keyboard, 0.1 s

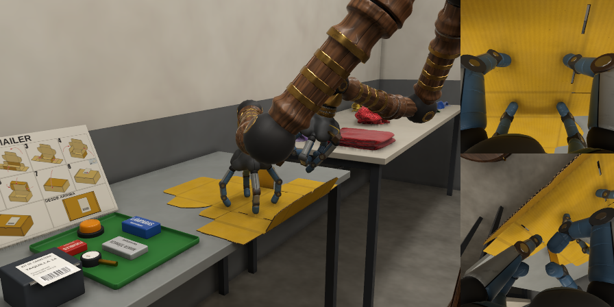R 246 356 1296, -22 97 14, -82 -26 51, 14, tips 0 0 179, 34 0 132, 0 34 132, -34 0 132. L 57 454 1274, 0 100 1, 13 0 -99, 130, tips 0 75 179, 75 -1 179, 0 -75 179, -75 0 178. Base. Camera 1255, -1 23 97, 100 2 0

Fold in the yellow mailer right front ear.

R> d8 r1 w1 q4 x1 L> x1
